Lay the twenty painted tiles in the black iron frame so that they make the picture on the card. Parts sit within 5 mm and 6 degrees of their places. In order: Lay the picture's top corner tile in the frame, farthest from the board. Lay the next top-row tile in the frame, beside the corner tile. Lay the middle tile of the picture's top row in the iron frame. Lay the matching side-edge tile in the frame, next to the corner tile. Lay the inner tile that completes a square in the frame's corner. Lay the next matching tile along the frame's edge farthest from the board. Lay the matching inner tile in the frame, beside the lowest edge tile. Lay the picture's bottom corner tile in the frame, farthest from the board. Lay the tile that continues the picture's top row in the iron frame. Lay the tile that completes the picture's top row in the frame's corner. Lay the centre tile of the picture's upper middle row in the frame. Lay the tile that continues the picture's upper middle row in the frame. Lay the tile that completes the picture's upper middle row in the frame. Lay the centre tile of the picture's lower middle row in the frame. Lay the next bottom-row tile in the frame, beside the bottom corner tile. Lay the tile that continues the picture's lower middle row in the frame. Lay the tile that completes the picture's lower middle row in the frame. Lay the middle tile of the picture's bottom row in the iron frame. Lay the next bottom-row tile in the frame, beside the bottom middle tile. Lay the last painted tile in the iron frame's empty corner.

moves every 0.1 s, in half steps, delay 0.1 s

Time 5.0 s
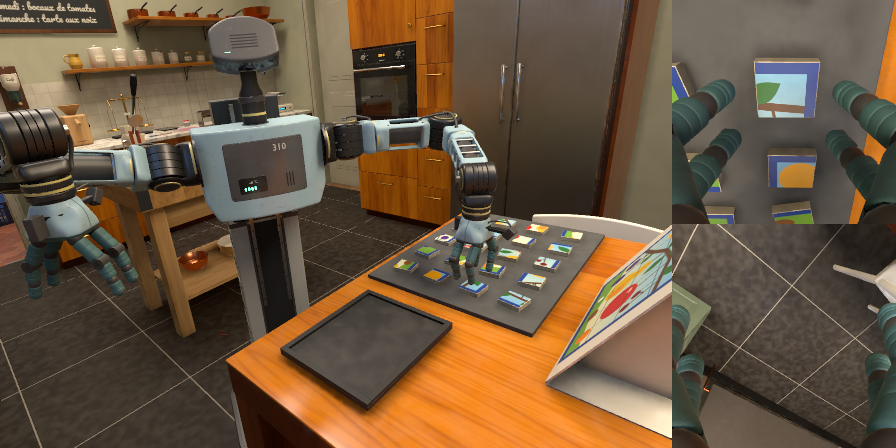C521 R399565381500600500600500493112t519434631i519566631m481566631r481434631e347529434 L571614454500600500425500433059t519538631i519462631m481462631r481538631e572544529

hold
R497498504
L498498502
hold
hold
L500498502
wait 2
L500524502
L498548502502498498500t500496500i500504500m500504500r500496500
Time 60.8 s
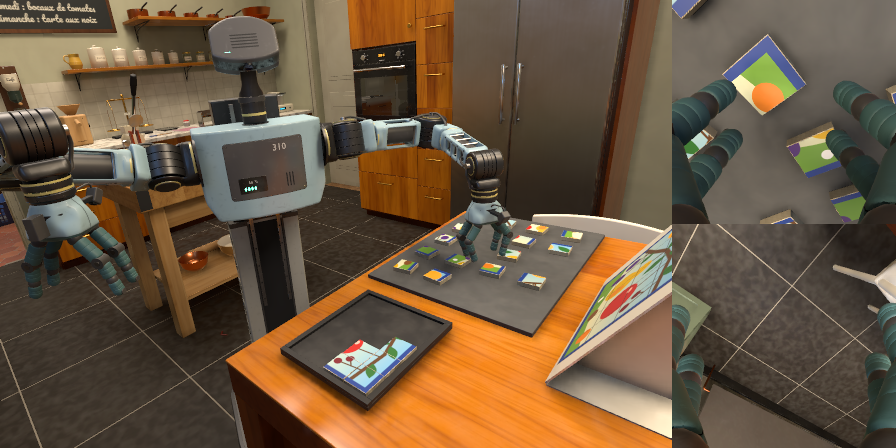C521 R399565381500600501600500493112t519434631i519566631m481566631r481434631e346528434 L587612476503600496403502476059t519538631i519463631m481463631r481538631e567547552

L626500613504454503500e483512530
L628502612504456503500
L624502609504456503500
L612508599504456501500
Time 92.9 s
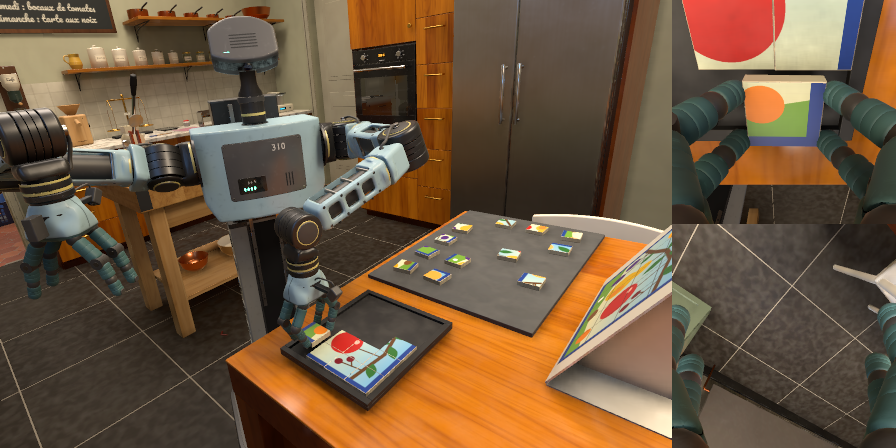C521 R398565381500600501600500493112t519434631i519566631m481566631r481434631e346527435 L478619414500600500429500429045t519531631i519470631m481469631r481530631e533540462

L504518501
L502516502
Lt500495499i500509498m500509498r500490498
L502504502498500502500t500498500i500503500m500503500r500497500
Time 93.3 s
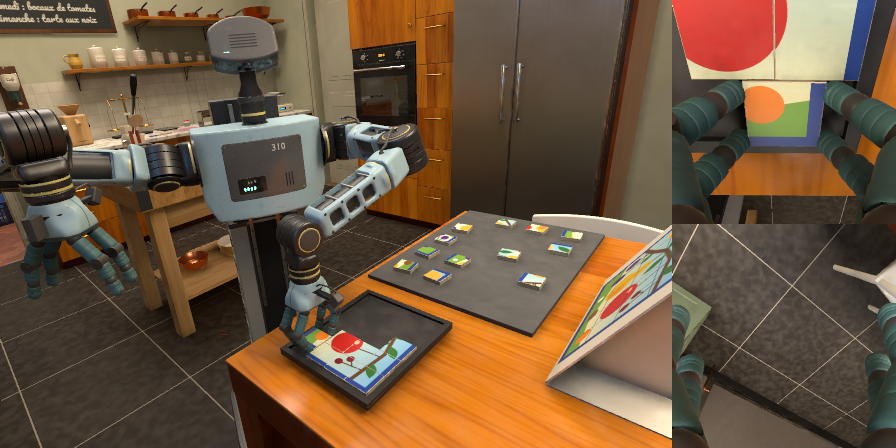C521 R398565381500600500600500493112t519434631i519566631m481566631r481434631e346527435 L478622414500600500430500429045t519531631i519469631m481469631r481530631e533542462

L502498502493500505500t500501500i500499500m500499500r500501500
L504492503486502514500t500503500i500497500m500497500r500503500
L504488503478502521500t500504500i500497500m500496500r500504500
L493488495481502519500i500497500m500497500
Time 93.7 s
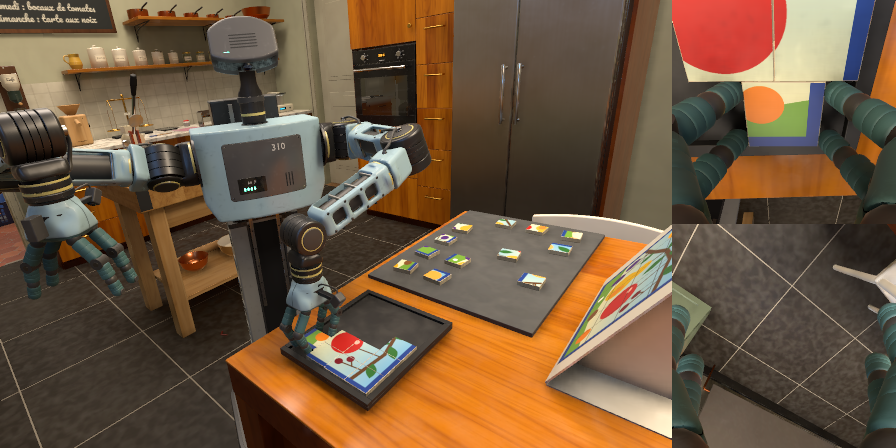C521 R398565381500600501600500493112t519434631i519566631m481566631r481434631e346527435 L478621414496600496430495429049t519533631i519467631m481467631r481533631e535542463

L484492485
L479496480
L479498480
L486498488
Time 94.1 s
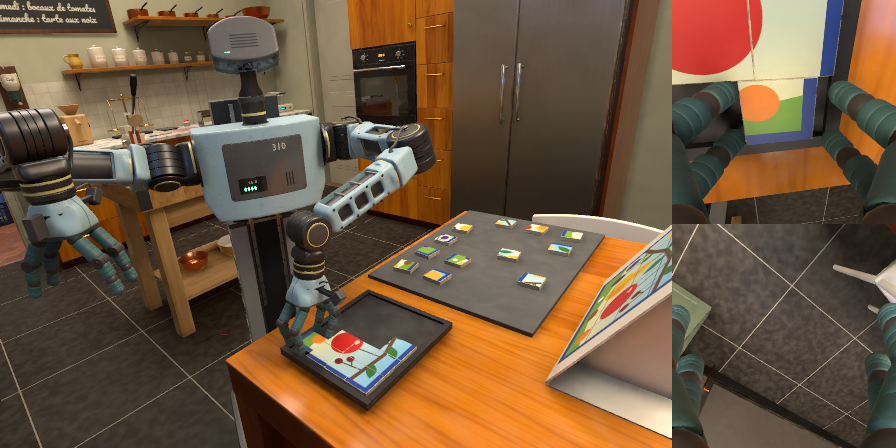C521 R398565381500600500600500493112t519434631i519566631m481566631r481434631e346527435 L476620411490599489430485430055t519535631i519464631m481465631r481535631e538542464

hold
hold
hold
hold
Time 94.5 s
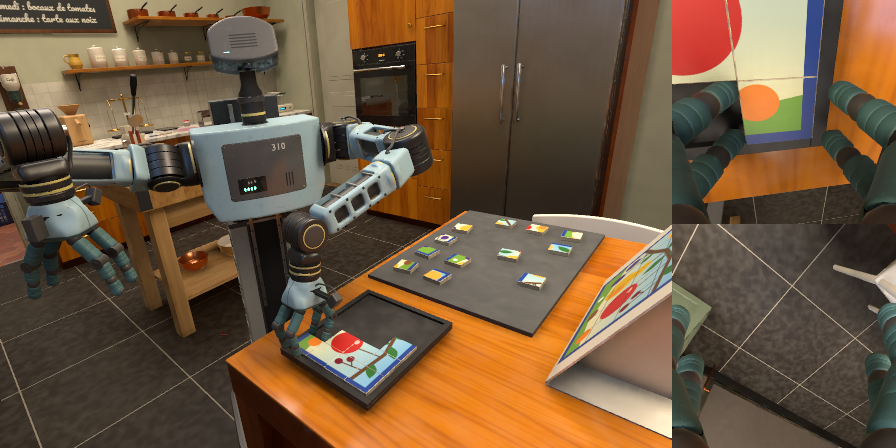C521 R398565381500600500600500493112t519434631i519566631m481566631r481434631e346527435 L475620410490599489430485430055t519535631i519464631m481465631r481535631e536542463

hold
L503484505t500502500i500498500m500498500r500503500
L505472509
L507466509502500498500t500502500m500498500
L505468507505500495500
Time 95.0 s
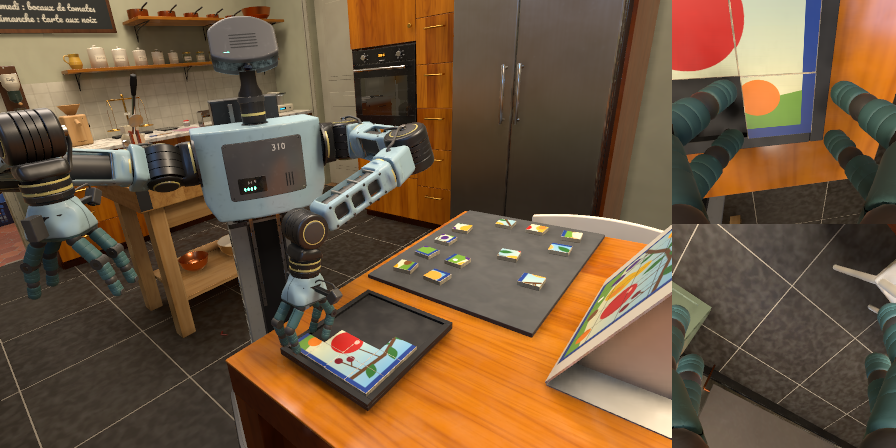C521 R398565381500600501600500493112t519434631i519566631m481566631r481434631e346527435 L475618410490599489430485430057t519537631i519463631m481463631r481537631e537541464

L503476505514500486500
L500482502519500481500
L498488502519500483500
hold
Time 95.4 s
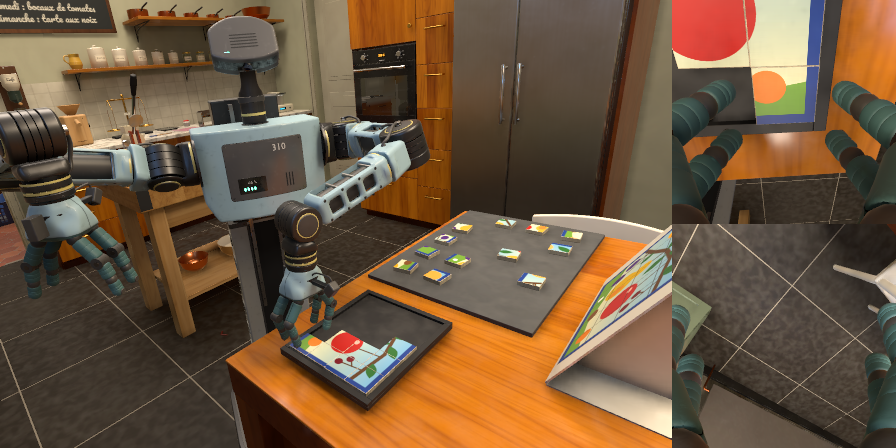C521 R398565381500600500600500493112t519434631i519566631m481566631r481434631e346527435 L476614411496600496429495430059t519537631i519463631m481463631r481537631e534539462

L499496504505500495500
hold
hold
hold
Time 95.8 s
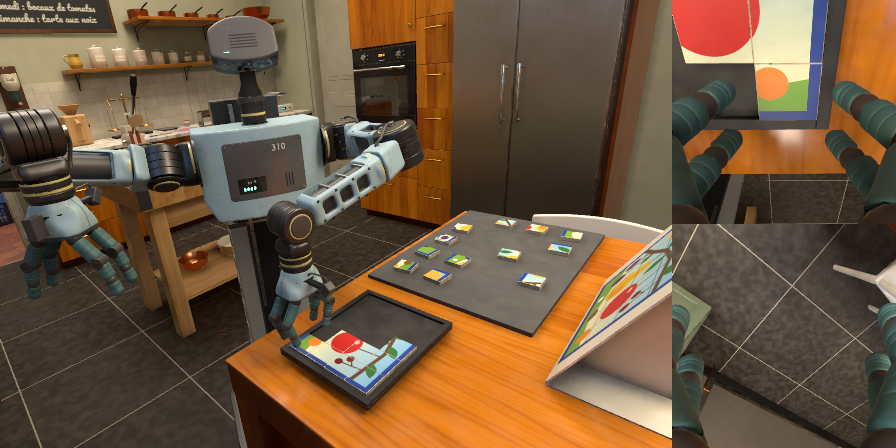C521 R398565381500600500600500493112t519434631i519566631m481566631r481434631e346527435 L475614411500600500429500429059t519537631i519463631m481463631r481537631e531539461

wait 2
B498504500
B494514500
B488528500
B482540500
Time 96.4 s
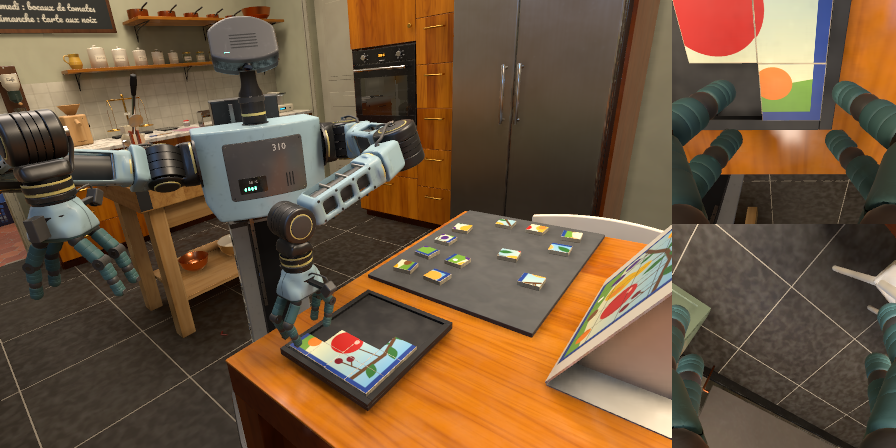C521 R399566382500600501600500493112t519434631i519566631m481566631r481434631e348527436 L476614412500600500429500429059t519537631i519463631m481463631r481537631e533539463

B479548500
B478550500
B479547500
B483538500
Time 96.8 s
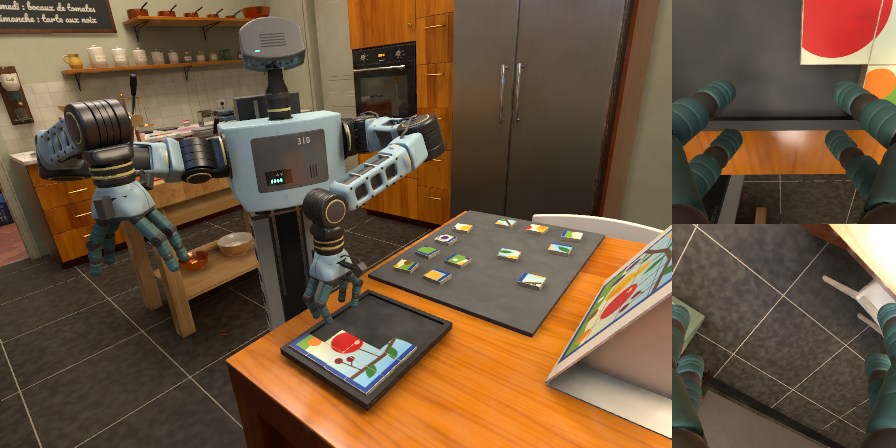C521 R416564398500600500600500493112t519434631i519566631m481566631r481434631e363527451 L492613428500600500429499429059t519537631i519463631m481463631r481537631e548539477

L496500497 B489524500
B496510500
hold
hold
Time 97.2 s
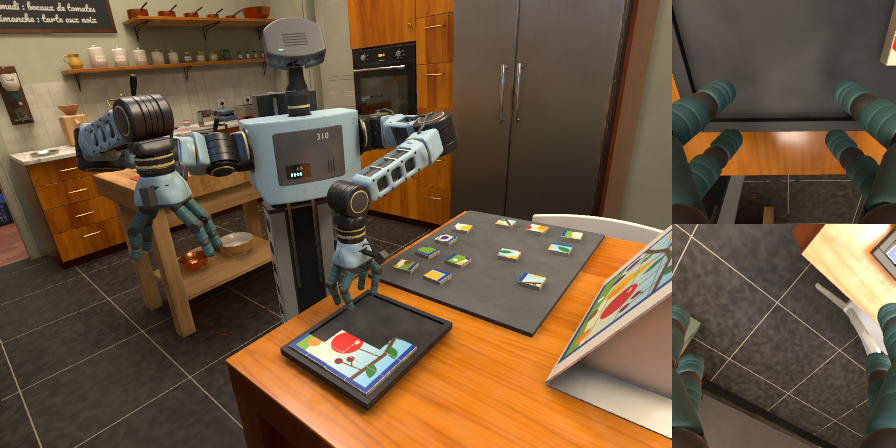C521 R425564407500600500600500493112t519434631i519566631m481566631r481434631e372527460 L502614437499600500429499429059t519537631i519463631m481463631r481537631e556539486

hold
hold
hold
hold
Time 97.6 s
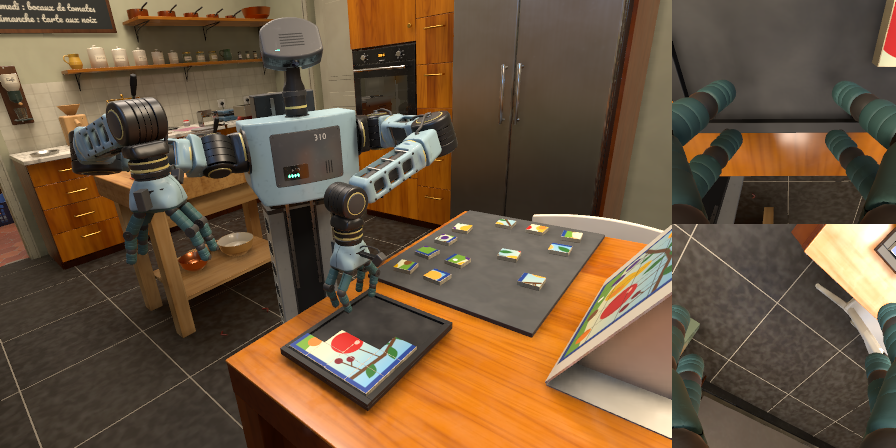C521 R423565406500600501600500493112t519434631i519566631m481566631r481434631e371527460 L500614436500600500429500429059t519537631i519463631m481463631r481537631e556539486

hold
hold
hold
hold
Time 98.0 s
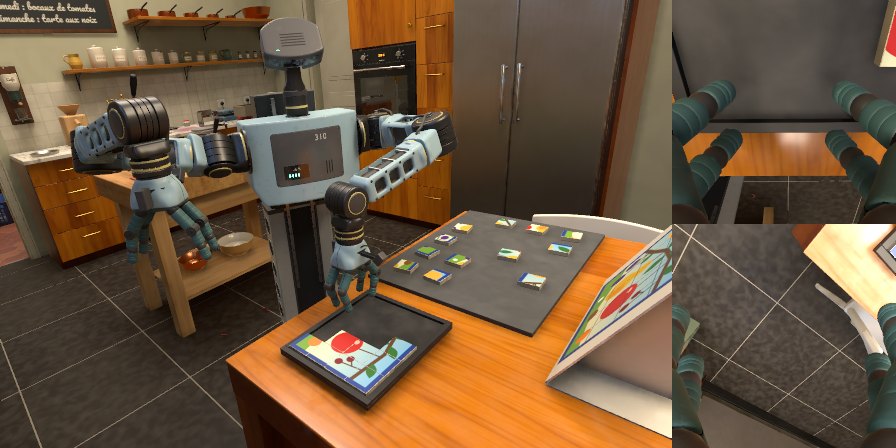C521 R424565406500600501600500493112t519434631i519566631m481566631r481434631e372527460 L501614436500600500429500429059t519537631i519463631m481463631r481537631e556539486

L511496508
L522494512
L547492520
L572490530500498500500
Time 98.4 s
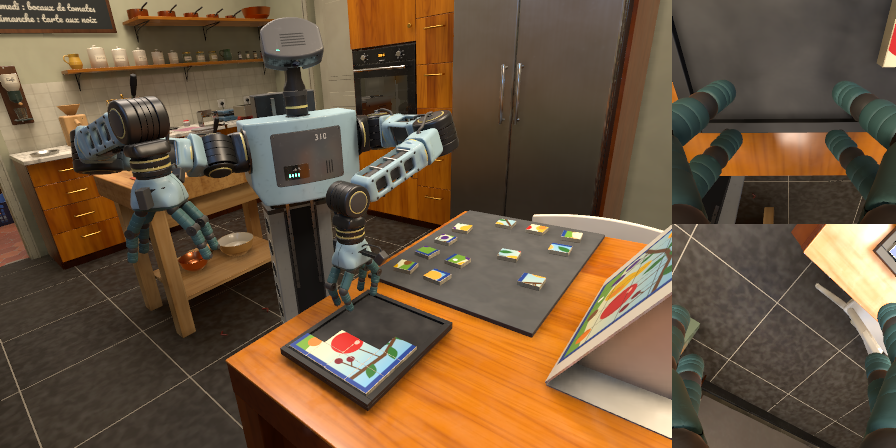C521 R424565406500600501600500493112t519434631i519566631m481566631r481434631e372527460 L502613436500600500429500429059t519537631i519463631m481463631r481537631e557539486

L605492543
L629494553500496500500
L646498560
L654500565502496500500
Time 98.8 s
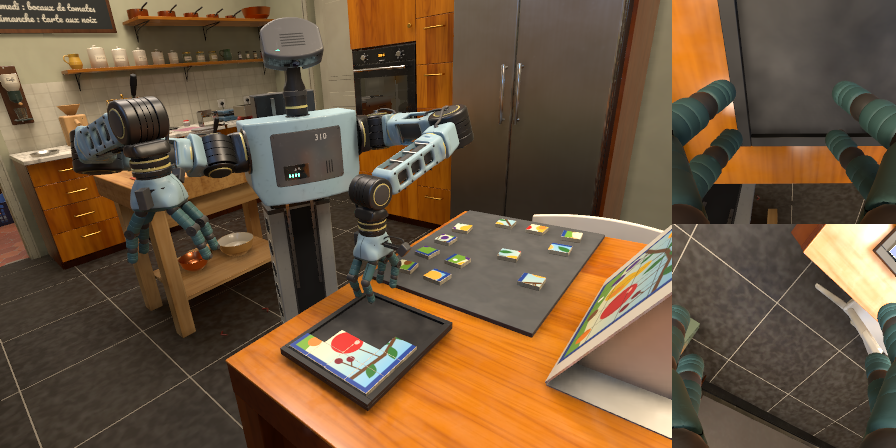C521 R424565406500600501600500493112t519434631i519566631m481566631r481434631e372527460 L516612442500600499430499429059t519537631i519463631m481463631r481537631e569537494

L656500565
L656500565502496498500e584494611
L658500566
L658498566502496498500
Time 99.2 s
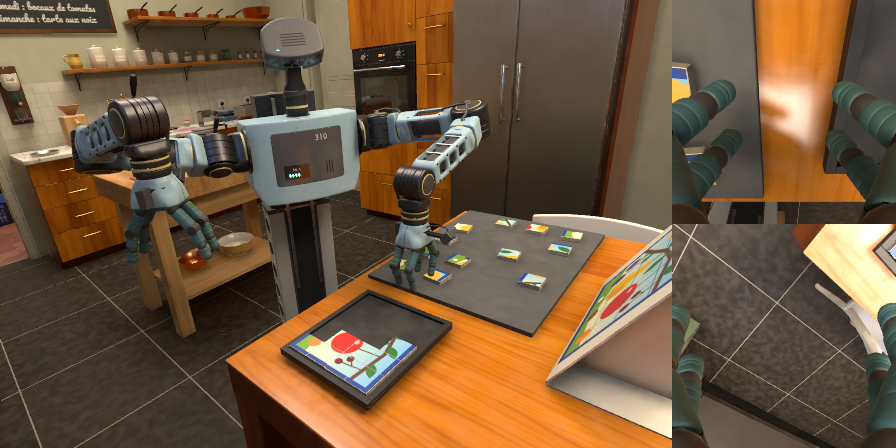C521 R424565406500600501600500493112t519434631i519566631m481566631r481434631e371528460 L540612451499600499431499427059t519537631i519463631m481463631r481537631e586536510

L658500566
L658500566502496498500
L656500565
L656500565500496498500
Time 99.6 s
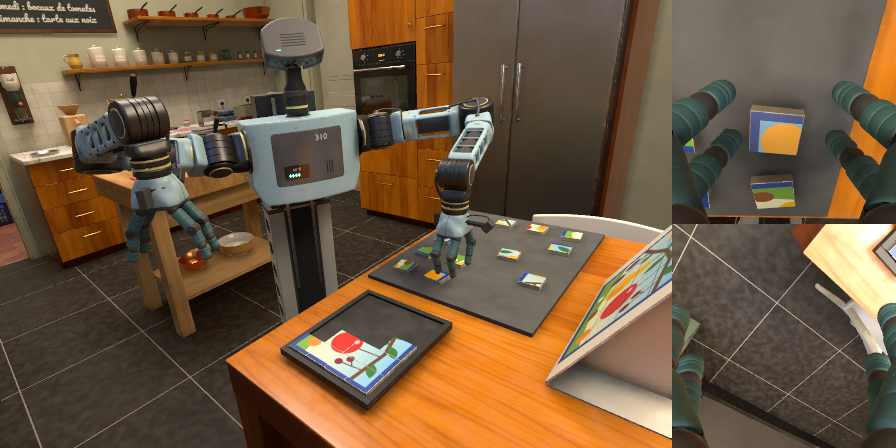C521 R424565406500600501600500493112t519434631i519566631m481566631r481434631e372528460 L564612461499600499433499426059t519537631i519463631m481463631r481537631e595537529

L658500566
L657500568500496498500
L657500568e502512575
L658500566502496498500e499506559
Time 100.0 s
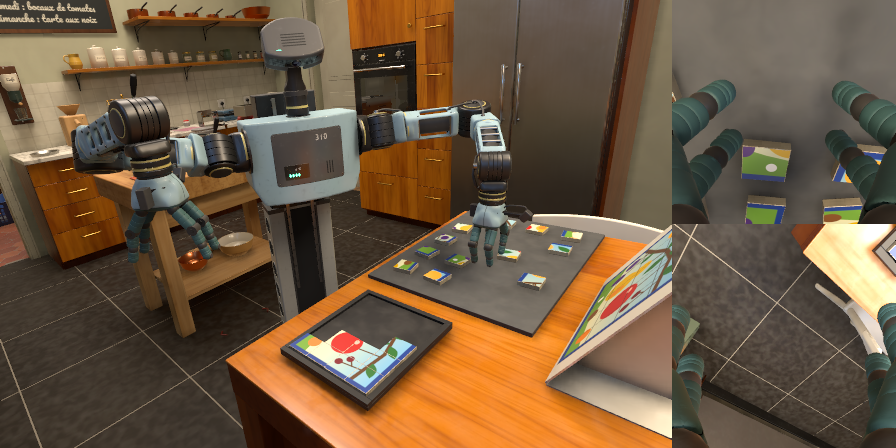C521 R424565406500600501600500493112t519434631i519566631m481566631r481434631e372528460 L589612471499600499434499425059t519537631i519463631m481463631r481537631e598540546

L658500566
L658500566502496498500
L658500566500496498500
L654502565500496498500
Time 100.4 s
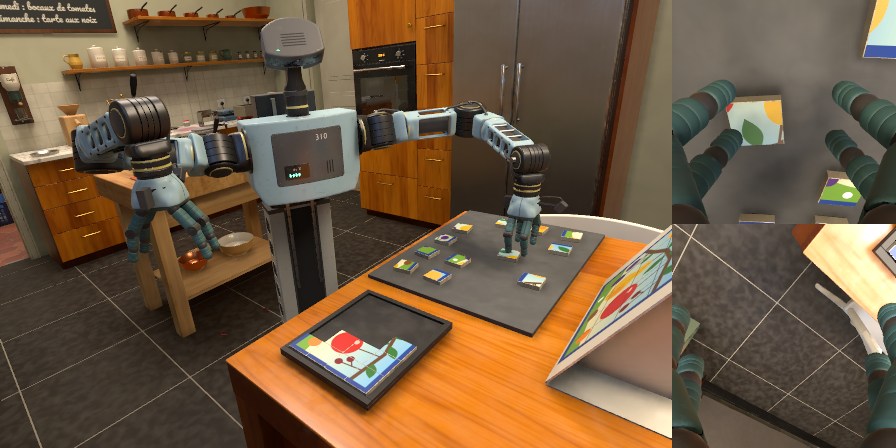C521 R424565406500600500600500493112t519434631i519566631m481566631r481434631e372527460 L613612481499600500435499424059t519537631i519463631m481463631r481537631e598542555

L639506559
L616512549500496498500
L583512536
L557512525
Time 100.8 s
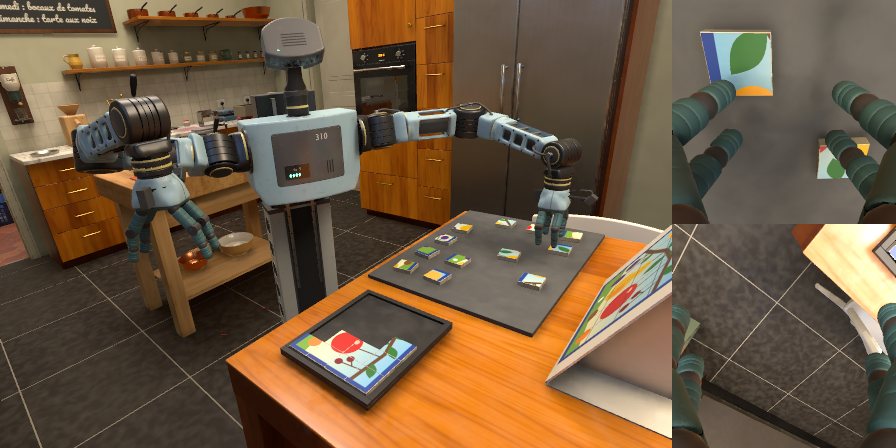C521 R424565406500600500600500493112t519434631i519566631m481566631r481434631e372527460 L635613490498600500437499422059t519537631i519463631m481463631r481537631e598543555

L532506515
hold
hold
hold
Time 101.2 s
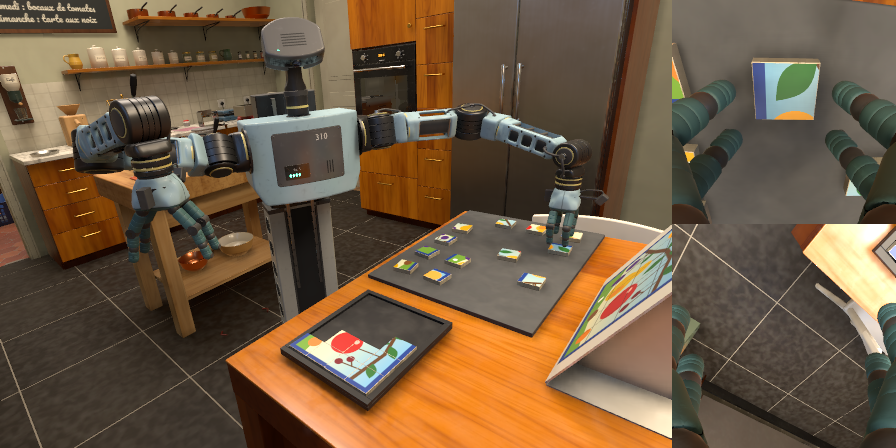C521 R424565406500600500600500493112t519434631i519566631m481566631r481434631e372527460 L643615494499600500438499422059t519537631i519463631m481463631r481537631e598543553

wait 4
L496498499
hold
hold
hold
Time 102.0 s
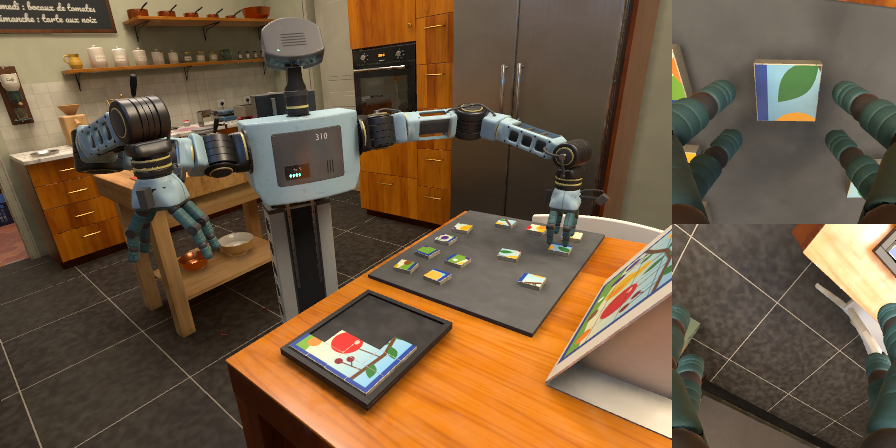C521 R424565406500600500600500493112t519434631i519566631m481566631r481434631e372527459 L643615493500600500438500422059t519537631i519463631m481463631r481537631e598543553

L498498502
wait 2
L498518502
L496538501500502498500t500499500i500501500m500501500r500499500
L496546501t500496500i500506500m500506500r500494500
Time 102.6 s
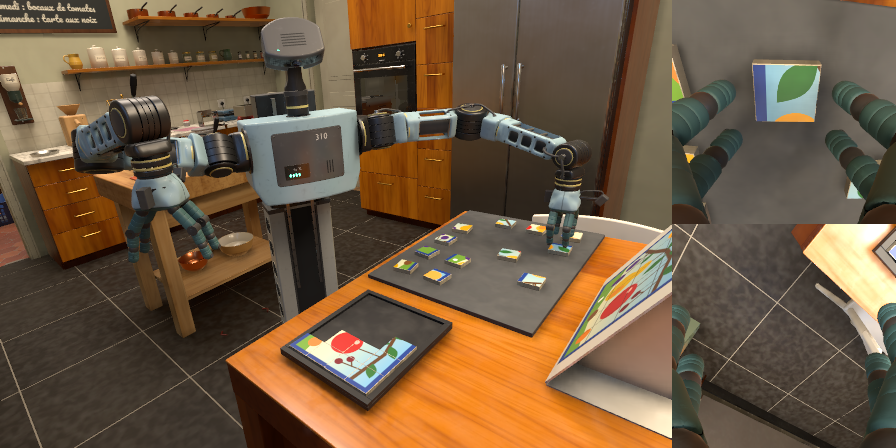C521 R424565406500600500600500493112t519434631i519566631m481566631r481434631e372527459 L643616493500600500438500422058t519537631i519463631m481463631r481537631e598543553

L496540501t500495500i500505500m500505500r500495500
L498524500t500495500i500505500m500505500r500495500
L498512500t500495500i500505500m500504500r500495500
Lt500497500i500505500m500505500r500495500
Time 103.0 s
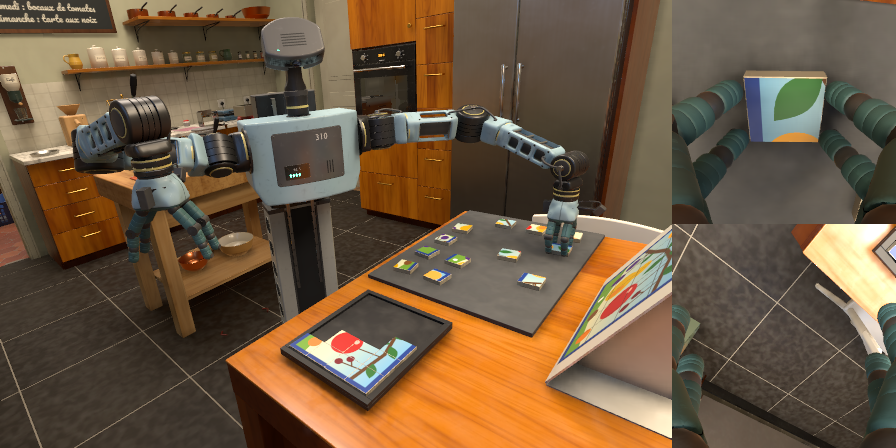C521 R424565406500600500600500493112t519434631i519566631m481566631r481434631e372527459 L642622493500600500437500422049t519532631i519467631m481468631r481533631e598544552

L498502502t500494499i500510498m500510498r500490498
Lt500492498i500514497m500514497r500487497
hold
Lt500493499
hold
L500498502
L500486502
L498470502
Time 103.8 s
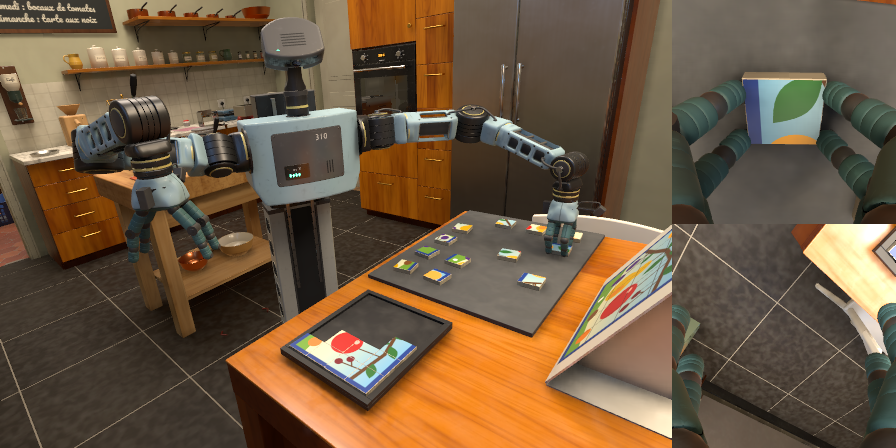C521 R424565406500600500600500493112t519434631i519566631m481566631r481434631e372527459 L642623493500600500437500422045t519531630i519470631m481469631r481530631e598545552

L496452501500502500500
L488442496500506500500
L467448481500512500500
L441462462500522500500e498486498
